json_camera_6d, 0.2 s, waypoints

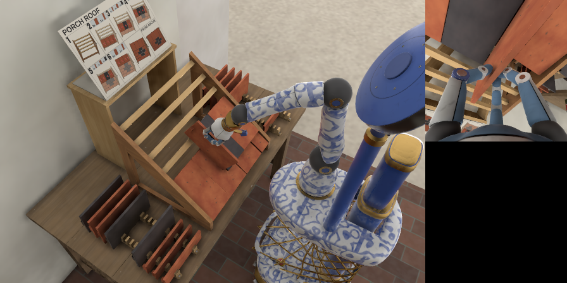R -6 -16 1509, -43 31 85, -50 70 -51, 4, tips 0 -15 146, 2 6 145, -7 5 143. Base. Camera 2173, -1 -63 -78
{"arm": {"position": [-0.006, -0.016, 1.509], "rotation": [0.749, 0.648, 0.141, -0.505, 0.695, -0.512], "gripper": 0.004, "thumb": [0.000, -0.015, 0.146], "index": [0.002, 0.006, 0.145], "middle": [-0.007, 0.005, 0.143]}, "base": [0.000, 0.000, 0.000]}

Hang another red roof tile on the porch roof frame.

{"arm": {"position": [-0.026, 0.006, 1.499], "rotation": [0.752, 0.646, 0.132, -0.594, 0.751, -0.289], "gripper": 0.029, "thumb": [0.000, 0.014, 0.126], "index": [-0.027, -0.015, 0.113], "middle": [0.021, -0.012, 0.118]}, "base": [0.000, -0.001, 0.000]}
